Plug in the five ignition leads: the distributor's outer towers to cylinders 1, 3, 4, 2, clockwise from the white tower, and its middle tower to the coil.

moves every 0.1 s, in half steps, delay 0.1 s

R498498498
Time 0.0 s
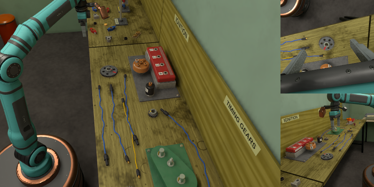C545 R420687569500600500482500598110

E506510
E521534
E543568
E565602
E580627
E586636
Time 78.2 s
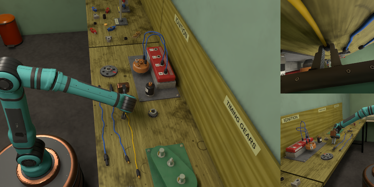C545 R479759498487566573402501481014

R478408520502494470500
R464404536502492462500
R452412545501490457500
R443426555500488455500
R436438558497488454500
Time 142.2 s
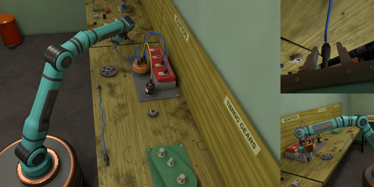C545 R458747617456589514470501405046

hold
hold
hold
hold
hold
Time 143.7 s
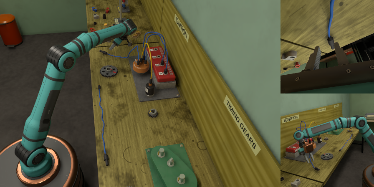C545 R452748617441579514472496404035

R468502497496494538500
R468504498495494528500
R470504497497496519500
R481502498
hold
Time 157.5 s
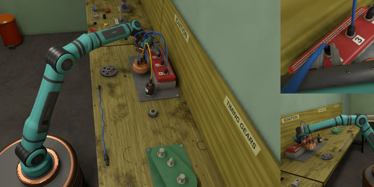C545 R537730579574560471463500407016

hold
hold
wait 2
R488494502501500502500
R471488509504500509500
R449484518507500519500
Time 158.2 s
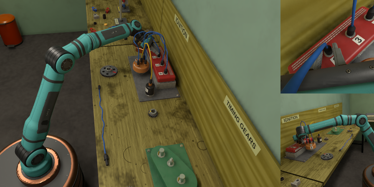C545 R536730579574561471464500407026

R433484522512500530500
R426490525516500537500
R428498524517500543500
R431506522517500545500
R438512522518500547500
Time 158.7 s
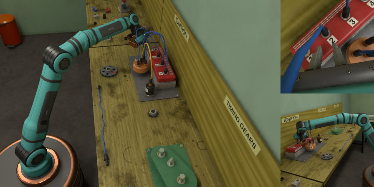C545 R523729584557579478464500407026

R443520520518500547500
R447526518518500547500
R450542515517500545500
R456554513517502545500
R463572510517502545500
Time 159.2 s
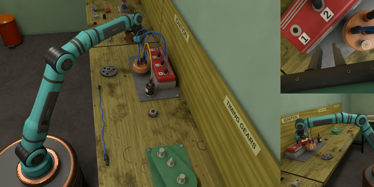C545 R511735589527596490464500407026

R469584510518500547500
R462588513518500545500
R446580517515500539500
R422560526512500530500
R403534536
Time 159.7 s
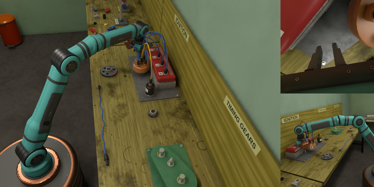C545 R502753592495600502463500407026

R388510542
R382498544
R382490538499500496500
R383482531496500489500
R388468516491498478500
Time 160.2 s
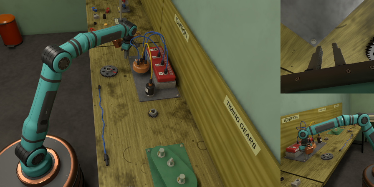C545 R478756601492600503463500407026

R396456498488496468500
R414448482487494460500
R431442471486494456500
R444440465485494454500
R453440464484496455500
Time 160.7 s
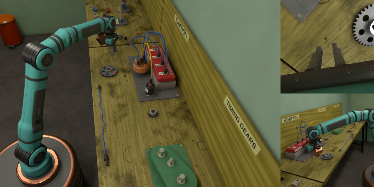C545 R459746600518598494467500406026

R457440462484496455500
R457440462484496455500
R457438460485494455500
R456436462487494454500
R457438463487494454500
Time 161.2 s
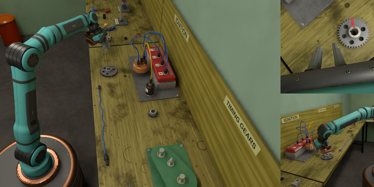C545 R449734592550585485470500405026

R458440465486496456500
R464448469489496462500
R472458477492498471500
R483472484495498483500
hold
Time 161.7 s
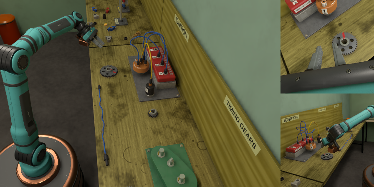C545 R442723586572566480473501404026

R497496497499500496500
hold
hold
hold
R497490488502504506504
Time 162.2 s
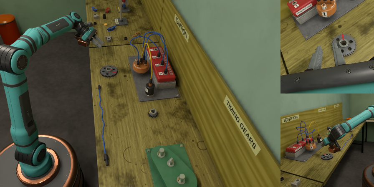C545 R441722585574564480474500404026

R497486476504508513500
R496486457508516523500
R496490443510522528500
R493496433513526534500
R494498430515526537500
